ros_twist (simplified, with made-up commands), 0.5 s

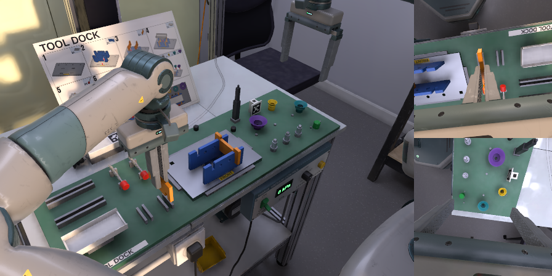R 554 -315 1051, 0 0 -100, 100 2 0, 128. L 501 189 955, 0 0 -100, -1 100 0, 7. Base. Camera 60 400 1485, 60 -46 -65, -60 -80 2

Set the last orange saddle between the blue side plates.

right_twist: {linear: {x: 0.000, y: -0.001, z: -0.001}, angular: {x: 0.00, y: 0.00, z: 0.00}}
right_gripper: {position: 0.128}
left_twist: {linear: {x: 0.020, y: -0.195, z: 0.043}, angular: {x: 0.00, y: 0.00, z: 0.00}}
left_gripper: {position: 0.000}
cmd_vel: {linear: {x: 0.000, y: 0.000}, angular: {z: 0.000}}
